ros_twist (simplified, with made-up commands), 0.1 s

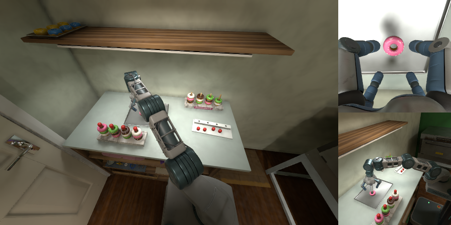R 593 470 93, 11 1 -99, 66 74 8, 84, tips 0 -51 157, 51 0 157, 0 51 157, -51 0 157. Base. Camera 18 174 707, 66 9 -75, 14 -99 0

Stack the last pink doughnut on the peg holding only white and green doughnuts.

twist: {linear: {x: 0.000, y: -0.007, z: -0.119}, angular: {x: 0.00, y: 0.00, z: 0.00}}
gripper: {position: 0.074}
thumb: {thumb_x: 0.000, thumb_y: 0.000, thumb_z: 0.000}
index: {index_x: 0.000, index_y: 0.000, index_z: 0.000}
middle: {middle_x: 0.000, middle_y: 0.000, middle_z: 0.000}
ring: {ring_x: 0.000, ring_y: 0.000, ring_z: 0.000}
cmd_vel: {linear: {x: 0.000, y: 0.000}, angular: {z: 0.00}}
